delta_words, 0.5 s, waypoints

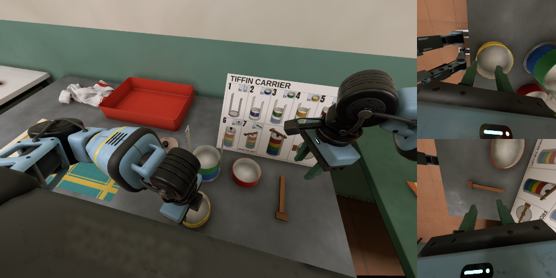R 249 364 214, 0 100 -1, -10 1 99, 44. L -60 471 143, -1 100 1, 41 -1 91, 40. Base. Head 14 50. Camera 564, 0 77 64, 100 0 0

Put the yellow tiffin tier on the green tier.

R right 0 L left 6 down 52 near 29 tipaway 0 B500500500 E500500
